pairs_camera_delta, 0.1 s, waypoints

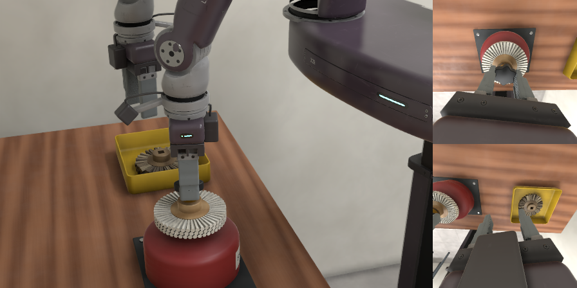R -135 -73 1142, 2 89 46, -48 -40 78, 58. L -42 62 985, 2 89 46, -5 -46 89, 40. Base. Camera 674, -2 -89 -46

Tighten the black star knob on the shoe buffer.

R: position x=+0 y=+1 z=-1 rotation rx=+0.0 ry=+0.4 rz=+0.3 | L: position x=+0 y=+1 z=-1 rotation rx=+0.4 ry=-0.2 rz=-0.2 grip=-40 | base forward=+0 left=+0 turn_left=+0.0
